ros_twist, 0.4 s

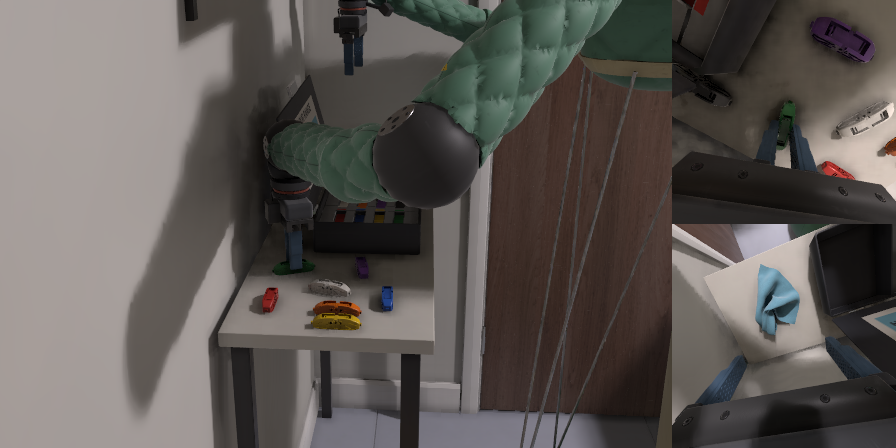R 644 -450 255, 0 0 -100, 0 100 0, 110. L 632 188 24, 0 0 -100, -48 88 0, 17. Base. Camera 274 1470 593, 20 -91 -35, -98 -21 -2

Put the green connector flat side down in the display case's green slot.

right_twist: {linear: {x: 0.000, y: 0.000, z: 0.000}, angular: {x: 0.00, y: 0.00, z: 0.00}}
right_gripper: {position: 0.110}
left_twist: {linear: {x: -0.008, y: -0.007, z: 0.119}, angular: {x: 0.00, y: 0.00, z: 0.00}}
left_gripper: {position: 0.000}
cmd_vel: {linear: {x: 0.000, y: 0.000}, angular: {z: 0.000}}
